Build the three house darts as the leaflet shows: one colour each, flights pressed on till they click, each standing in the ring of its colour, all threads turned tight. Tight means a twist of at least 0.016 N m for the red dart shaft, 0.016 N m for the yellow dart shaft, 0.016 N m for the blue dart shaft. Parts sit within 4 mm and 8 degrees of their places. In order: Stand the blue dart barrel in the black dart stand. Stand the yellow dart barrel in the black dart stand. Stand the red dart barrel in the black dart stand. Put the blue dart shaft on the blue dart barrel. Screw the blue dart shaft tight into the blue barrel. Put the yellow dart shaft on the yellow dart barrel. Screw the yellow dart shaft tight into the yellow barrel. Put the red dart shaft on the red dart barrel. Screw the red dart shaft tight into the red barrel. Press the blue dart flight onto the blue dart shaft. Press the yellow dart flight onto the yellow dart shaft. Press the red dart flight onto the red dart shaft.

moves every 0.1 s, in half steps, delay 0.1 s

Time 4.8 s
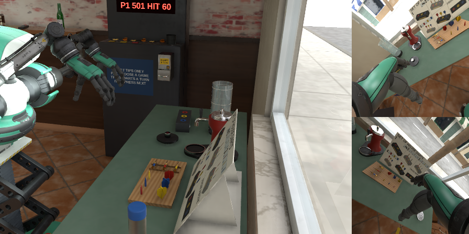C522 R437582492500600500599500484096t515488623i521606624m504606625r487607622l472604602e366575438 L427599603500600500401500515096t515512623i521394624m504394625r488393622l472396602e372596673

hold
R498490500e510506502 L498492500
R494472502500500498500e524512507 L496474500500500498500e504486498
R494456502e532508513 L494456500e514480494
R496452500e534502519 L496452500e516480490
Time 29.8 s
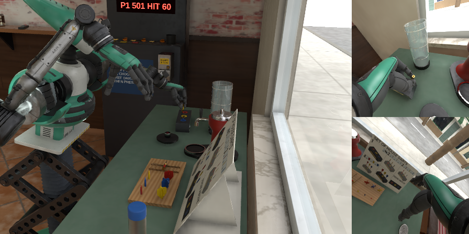C522 R468568464501600501599500483096t515488623i521606624m504606625r487607622l472604602e395578431 L512631628537589474423514438000t515463624i517445626m507455564r490458558l478459552e415587686

L504516612462478486500e411506493
L503532597468482488500e441506492
L503540567477488492500t502492498e466508494
L503536533489494496500e488508498
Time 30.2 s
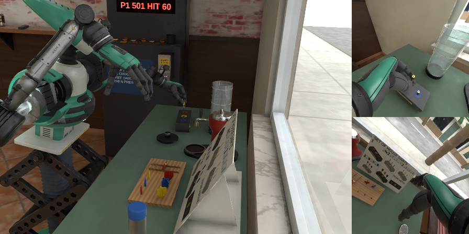C522 R468568464500600501599500483096t515488623i521606624m504606625r487607622l472604602e395579431 L514635652550575457434501425000t515463624i517445626m507455564r490458558l478459552e395589685

L499528508e500506500
L500512500
hold
hold
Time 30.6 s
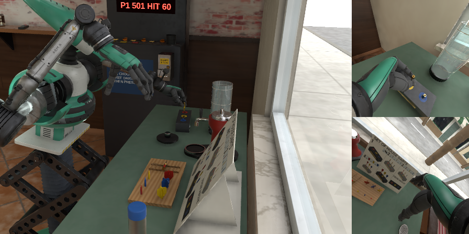C522 R468568464501600501599500483096t515488623i521606624m504606625r487607622l472604602e395578431 L514641656553572455436498423000t516463624i517445626m507455564r490458558l478459552e394590685

hold
L500504500
L499512502501500498500
L501522503
L502526501
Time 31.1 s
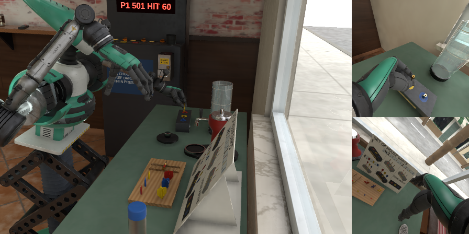C522 R468568464501600501599500483096t515488623i521606624m504606625r487607622l472604602e395578431 L514642656553572455436499423000t516463624i517445626m507455564r490458558l478459552e394591685

L500522500498500499500
L500516500
L500508500
hold
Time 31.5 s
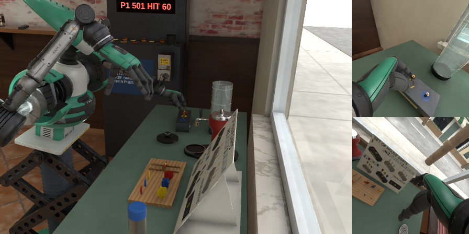C522 R468568464500600501599500483096t515488623i521606624m504606625r487607622l472604602e395578431 L515647656554571455436499423000t516463624i517445626m507455564r490458558l478459552e395591685

hold
L498500499
L498502499
L500506500
L500506500
